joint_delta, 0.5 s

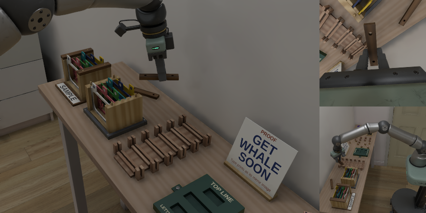R joints -3 59 27 53 -34 68 63, 742 147 154, 15 -10 -98, 57 82 0, 20. Torso joints 525. Camera 253 -512 612, 49 66 -57, 82 -58 2

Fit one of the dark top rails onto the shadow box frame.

R601365595812467350316491 T498
